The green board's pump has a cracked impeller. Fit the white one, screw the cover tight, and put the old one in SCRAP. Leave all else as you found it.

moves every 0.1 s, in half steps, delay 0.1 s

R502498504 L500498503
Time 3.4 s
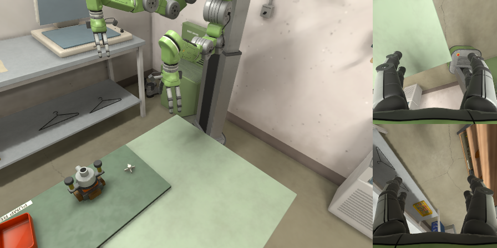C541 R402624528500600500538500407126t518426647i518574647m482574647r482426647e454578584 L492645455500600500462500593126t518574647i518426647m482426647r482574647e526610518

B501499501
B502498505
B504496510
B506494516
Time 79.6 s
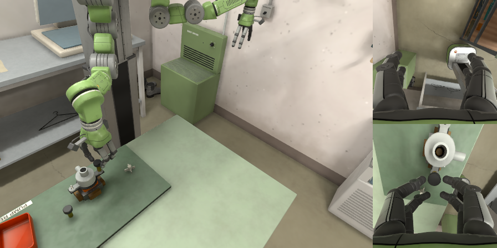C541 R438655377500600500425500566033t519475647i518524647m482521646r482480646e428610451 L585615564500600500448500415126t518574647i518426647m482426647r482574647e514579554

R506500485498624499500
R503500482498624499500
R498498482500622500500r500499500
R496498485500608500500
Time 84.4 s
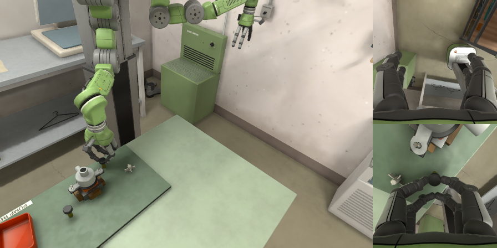C541 R434671393500600500401500517021t518482646i518518646m482506642r482494642e425611469 L585615564500600500448500415126t518574647i518426647m482426647r482574647e514579554

hold
hold
R499502502500502500500t500510496i500485495m500495498r500505498
R499502502500504500500t500504499i500495499m500498500r500502500
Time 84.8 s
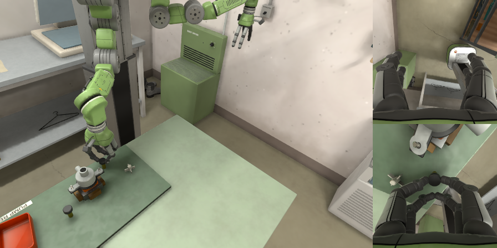C541 R434672393500600500401500517021t518482646i518518646m482506642r482494642e425611469 L585615564500600500448500415126t518574647i518426647m482426647r482574647e514579554

Rt500499500i500501500m500501500r500499500
R497500500t500499500i500501500m500501500r500499500
Rt500498500i500502500m500502500r500498500
R498496499t500498500i500502500m500502500r500498500
R498484499t500494500i500505500m500508501r500491501
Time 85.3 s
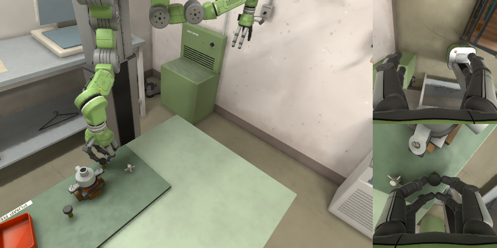C541 R434672393500600500402500518026t518479646i518520647m482508643r482492642e425611469 L585615564500600500448500415126t518574647i518426647m482426647r482574647e514579554

R497470498500502500500t500489500i500510500m500518503r500482503
R495452489500510500500t500485500i500515500m500524503r500477503
R492438473500520500500t500483500i500518500m500526503r500475503
R487432446500536500500t500482500i500518500m500524501r500477502
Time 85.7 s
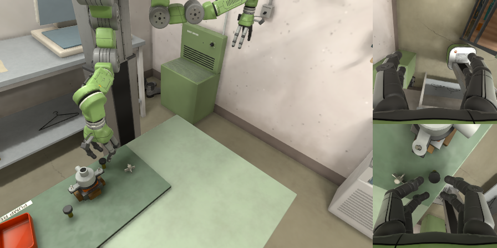C541 R434664391500600500403500523051t518466646i518532647m482527646r482472645e426609466 L585615564500600500448500415126t518574647i518426647m482426647r482574647e514579554

R480436427500548500500t500482500i500519500m500522501r500478501
R479444419500552500500t500487500i500515500m500517500r500483500
R479456422500548500500
R481468430500536500500
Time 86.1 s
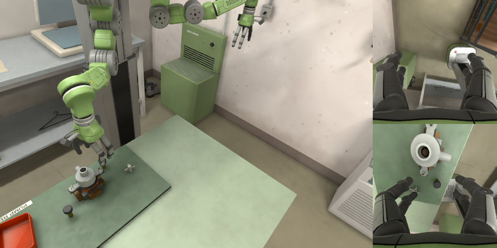C541 R430652377500600500416500554092t518446647i518553647m482553647r482447647e426605450 L585615564500600500448500415126t518574647i518426647m482426647r482574647e514579554

R482478443500526500500
R487492459500516500500
R491502471498510499500
R496508485
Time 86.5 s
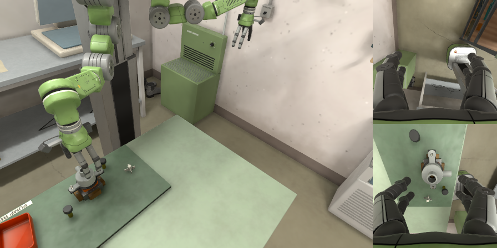C541 R427649366500600501426500567095t518444647i518555647m482555647r482445647e426603440 L585615564500600500448500415126t518574647i518426647m482426647r482574647e514579554

R498510496
R499510502
R499508502
hold
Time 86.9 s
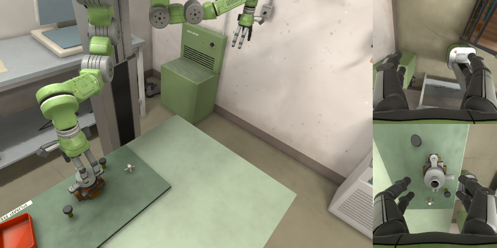C541 R427651364501600500427500568096t518444647i518555647m482555647r482445647e426605439 L585615564500600500448500415126t518574647i518426647m482426647r482574647e514579554

hold
hold
R497510500499498502500t500509500i500496500m500495500r500505500
R497522500t500514500i500490500m500489500r500511500
R498532499499498502500t500513500i500489500m500488500r500512500
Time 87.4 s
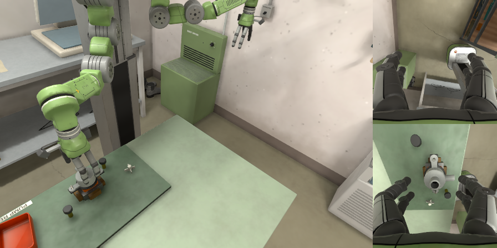C541 R427652364500600500426500568089t518449647i518554647m482553647r482447647e426606440 L585615564500600500448500415126t518574647i518426647m482426647r482574647e514579554

R498534499500496500500t500506500i500489500m500488500r500512500
R497532500t500502500i500496500m500495500r500505500
R497524500t500502500i500496500m500495500r500505500
R499516502t500494500
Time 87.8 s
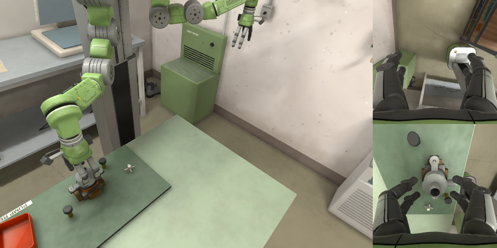C541 R427659364500600500425500566069t518458647i518543647m482541647r482459647e426608440 L585615564500600500448500415126t518574647i518426647m482426647r482574647e514579554

R499510502t500502500i500487499m500489499r500511499
R499508502t500503500i500497500m500499500r500501500
Rt500508499i500494499m500494499r500506499
R499502502t500502500i500503500m500504500r500496500
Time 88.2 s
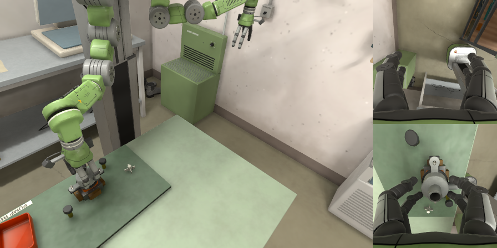C541 R427662364500600500425500566060t518460647i518536647m482535646r482465646e426609440 L585615564500600500448500415126t518574647i518426647m482426647r482574647e514579554

Ri500503500
hold
hold
R497498500500498500500t500503500i500497500m500497500r500503500
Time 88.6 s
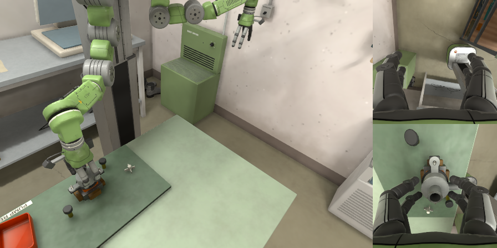C541 R427662364500600500425500566061t518461647i518538647m482538646r482462646e426609440 L585615564500600500448500415126t518574647i518426647m482426647r482574647e514579554

R497498500500496500500t500509500i500491500m500491500r500509500
R499500502500500500500t500512500i500488500m500488500r500512500
R499500502t500502500i500497500m500497500r500503500
R499500502500502500500t500506498i500490498m500490498r500510498
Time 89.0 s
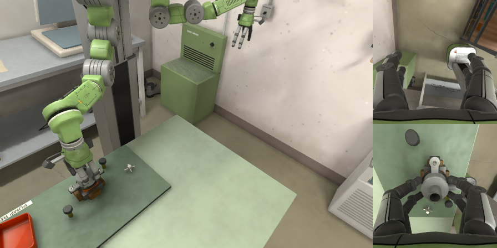C541 R427662364500600500425500566044t518470647i518530647m482531647r482469646e426609440 L585615564500600500448500415126t518574647i518426647m482426647r482574647e514579554

Rt500512496i500483495m500481495r500519495
Rt500516495i500476492m500475492r500525492
R499496502i500478493
R499486502m500477493
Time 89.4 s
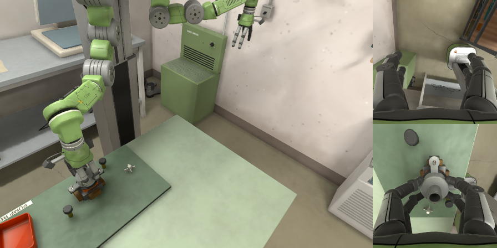C541 R427662364500600500425500566039t518472646i518527646m482529646r482471646e426609440 L585615564500600500448500415126t518574647i518426647m482426647r482574647e514579554

R497474500i500479493
R498460499
R502450497
R519456484
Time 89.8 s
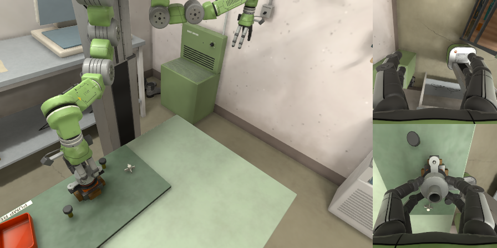C541 R427656364500600500425500566039t518472646i518527646m482528646r482471646e426606439 L585615564500600500448500415126t518574647i518426647m482426647r482574647e514579554

R538472468
R556496452
R567518440
R569538436
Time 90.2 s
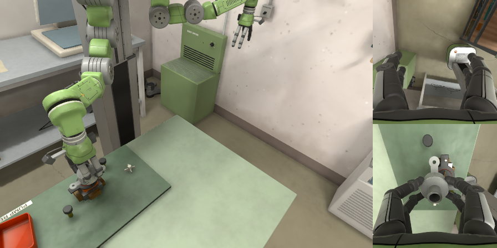C541 R436652356500600500425499566039t518472646i518527646m482528646r482471646e430604429 L585615564500600500448500415126t518574647i518426647m482426647r482574647e514579554

R566552441
R551560455
R538562468
R523558482
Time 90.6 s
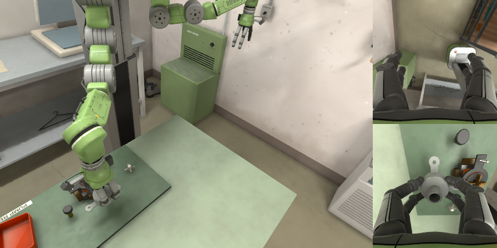C541 R448663345499600501425498566039t518472646i518527646m482528646r482471646e435604419 L585615564500600500448500415126t518574647i518426647m482426647r482574647e514579554

R513550489
R505540496
R503530500
R499520502
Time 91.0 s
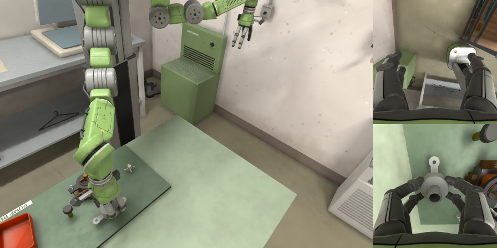C541 R451673342500600501425499566039t518472646i518527646m482528646r482471646e436606417 L585615564500600500448500415126t518574647i518426647m482426647r482574647e514579554

R499512502
R499508502
R499506502
hold
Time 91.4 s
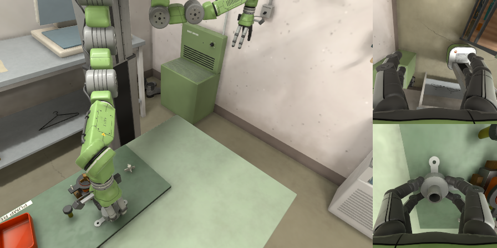C541 R451676342500600500425500566039t518472646i518527646m482528646r482471646e436606418 L585615564500600500448500415126t518574647i518426647m482426647r482574647e514579554

hold
R499500502t500510497i500484495m500483495r500518495
R499498502t500503499i500495499m500494499r500506499
Rt500499500i500501500m500501500r500499500
R497498500t500499500i500501500m500501500r500499500
R497496500t500498500i500501500m500501500r500499500
R499492502t500498500i500502500m500502500r500498500
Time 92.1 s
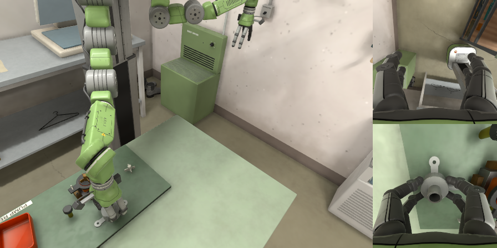C541 R451676342500600500425500566044t519470646i518529646m482531646r482469646e436606418 L585615564500600500448500415126t518574647i518426647m482426647r482574647e514579554

R499482502t500494500i500507500m500506500r500495500
R499472502t500491500i500512500m500510500r500490500
R499460502500504500500t500493501i500509501m500508501r500493501
R497454505500510500500
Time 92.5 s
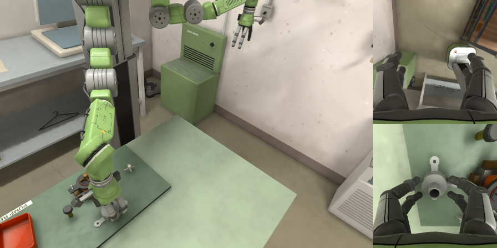C541 R451671342500600500426500567062t519462646i518539646m482539646r482461646e436605418 L585615564500600500448500415126t518574647i518426647m482426647r482574647e514579554

R487450515500522500500r500499500
R474450530500536500500t500499500
R459452547500558500500
R448452556500574500500
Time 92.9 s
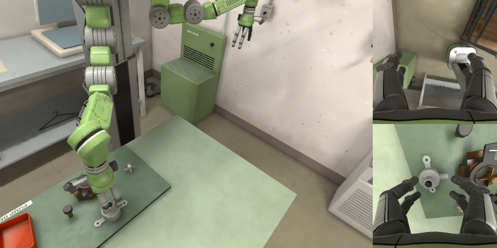C541 R447661348500600499445501584065t519460647i518540647m482540647r482460646e433606424 L585615564500600500448500415126t518574647i518426647m482426647r482574647e514579554

R445460557502578501500
R447468553502572501500
R454478548503556500500
R458488542503540500500
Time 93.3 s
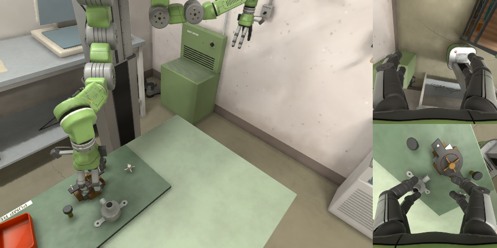C541 R436653359500600499491501600065t519460646i518540647m482540647r482460646e429608434 L585615564500600500448500415126t518574647i518426647m482426647r482574647e514579554

R468498531502524501500
R478506521502514501500
R486512512
R494512505500504500500
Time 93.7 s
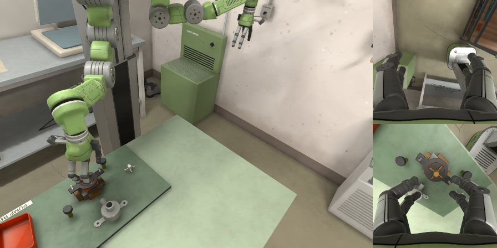C541 R431654364500600500504500600065t519460646i518540647m482540647r482460646e427610438 L585615564500600500448500415126t518574647i518426647m482426647r482574647e514579554

R497510500
R497506500500500500500
R499504502
hold
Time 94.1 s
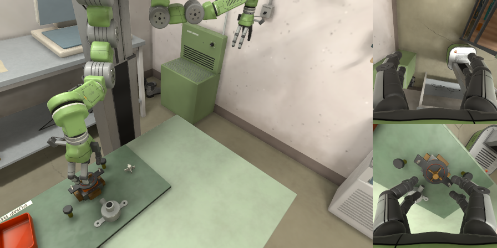C541 R431656364500600500505500600065t519460646i518540647m482540647r482460646e427610439 L585615564500600500448500415126t518574647i518426647m482426647r482574647e514579554

hold
hold
R499504502t500506500i500494500m500495500r500506500
R499510502t500511500i500489500m500489500r500511500
R500512503t500512500i500488500m500488500r500512500
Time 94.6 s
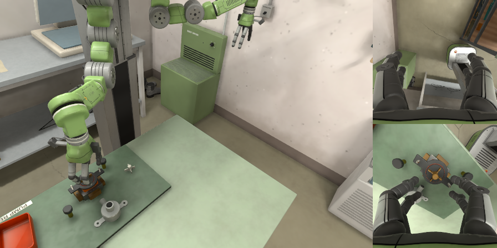C541 R431657364500600500504500600055t519465647i518536647m482536647r482465646e427611439 L585615564500600500448500415126t518574647i518426647m482426647r482574647e514579554

R500512503t500512500i500488500m500488500r500512500
R499514502t500511500i500488500m500488500r500512500
R499514502t500505499i500492498m500492498r500507499
R498512503t500501500i500498500m500498500r500501500
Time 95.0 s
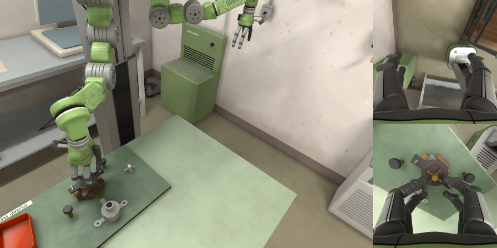C541 R432660364500600500504500600027t519479646i518522647m482522647r482478646e427612440 L585615564500600500448500415126t518574647i518426647m482426647r482574647e514579554

R498512503t500501500i500498500m500498500r500501500
R497514500t500508498i500489497m500489497r500510497
R498512499t500501500i500498500m500498500r500501500
R499508502t500503499i500495499m500495499r500505499
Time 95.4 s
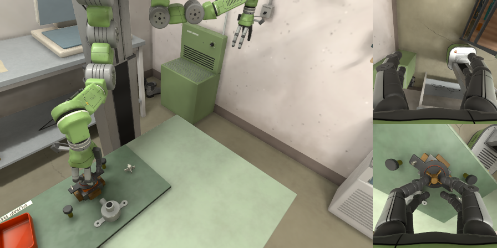C541 R432663364500600500504500600017t519483645i518515645m482516645r482483645e427613440 L585615564500600500448500415126t518574647i518426647m482426647r482574647e514579554

R499506502t500497502i500505502m500504502r500497502
Rt500498501m500503501
Rt500498501
hold
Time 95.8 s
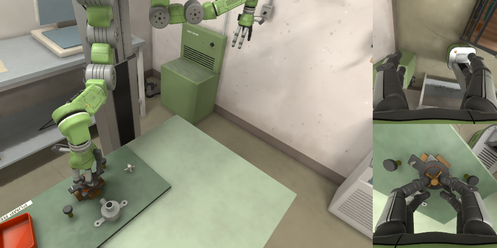C541 R432664364500600500504500600024t519480647i518520647m482519647r482481647e427613440 L585615564500600500448500415126t518574647i518426647m482426647r482574647e514579554

hold
R497500500501502498500t500505500i500494500m500495500r500505500
R498500499501504498500
R498500499501504498500t500505500i500494500m500495500r500506500
R499500502500504500500t500505500i500494500m500495500r500506500
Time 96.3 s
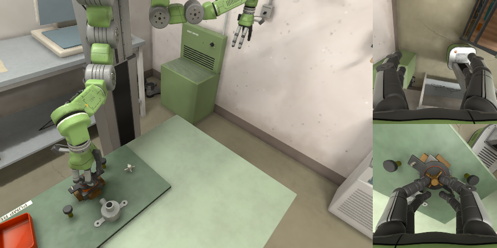C541 R432664364500600501506499600014t519485647i518515647m482515647r482485647e427613439 L585615564500600500448500415126t518574647i518426647m482426647r482574647e514579554

R499500502500504500500t500502499i500496498m500497499r500503499
R498500499500510500500t500510496i500484493m500486494r500514494
R498496496500532500500t500517491i500475486m500477487r500523487
R496494492500556500500t500513493i500480490m500485492r500515492
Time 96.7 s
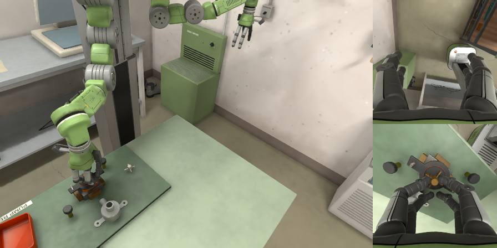C541 R432664363500600501517499598009t519487646i518512646m482506643r482495643e427613439 L585615564500600500448500415126t518574647i518426647m482426647r482574647e514579554

R494492488500582500500t500511495i500484493m500491496r500509496
R490492486499600502500t500513494i500481491m500488494r500512494
R488492489499608502500t500516493i500478489m500485492r500515492
R484492491499610502500t500518491i500474486m500482490r500518489
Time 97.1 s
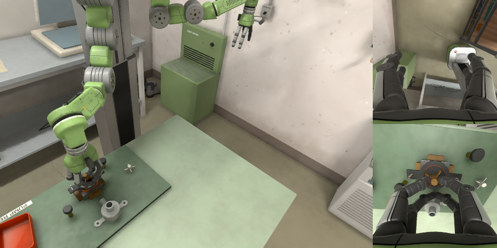C541 R430663361500600500574499567009t519487646i518512646m482506643r482495643e427615436 L585615564500600500448500415126t518574647i518426647m482426647r482574647e514579554

R483492493500612500500t500520489i500471483m500479487r500521487
R482492497500612500500t500522488i500468481m500476485r500524485
R482490502500610500500
R482490504502608501500
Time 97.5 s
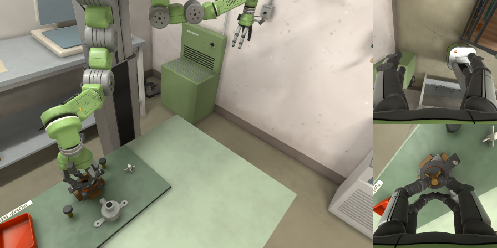C541 R427663360501600500600499494008t519488645i518512646m482505643r482495643e426616435 L585615564500600500448500415126t518574647i518426647m482426647r482574647e514579554

R485492504502592501500
R489494505502568501500
R498494503500514500500
R504494501500460500500
